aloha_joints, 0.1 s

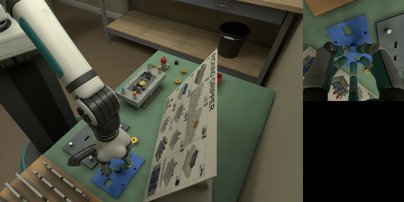R joints -14 52 84 0 44 -116, 655 150 62, 0 0 -100, -64 77 0, 31, tips 0 -24 147, 23 -7 147, 14 19 146, -14 19 147, -22 -7 146. Torso joints 775. Base. Camera 961 76 636, -56 38 -73, 58 82 -2
[-0.244, 0.906, 1.468, 0.006, 0.763, -2.021, 0.20, 0.000, -0.024, 0.147, 0.023, -0.007, 0.147, 0.014, 0.019, 0.146, -0.014, 0.019, 0.147, -0.022, -0.007, 0.146, 0.775, 0.000, 0.000, 0.000]

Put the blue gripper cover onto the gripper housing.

[-0.244, 0.927, 1.462, 0.005, 0.747, -2.020, 0.20, 0.000, -0.023, 0.147, 0.022, -0.007, 0.147, 0.013, 0.019, 0.146, -0.014, 0.019, 0.147, -0.021, -0.007, 0.146, 0.775, 0.000, 0.000, 0.000]
